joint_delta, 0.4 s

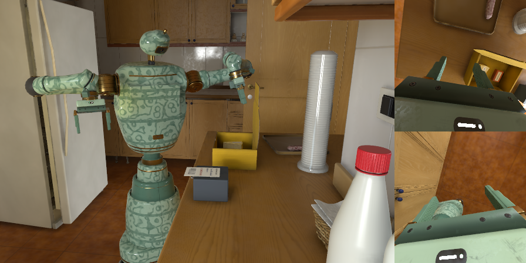R joints 110 86 -91 138 -128 101 -159, 383 -338 151, 34 1 -94, 1 -100 -1, 110. L joints 142 77 -113 128 138 -128 -21, 386 383 223, 21 22 -95, 90 -42 10, 64. Torso joints 321. Base. Camera 1652 -420 451, -89 38 -25, 40 92 0

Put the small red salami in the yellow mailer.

R500499500499499500500500 L502590517395479450379500 B500500500
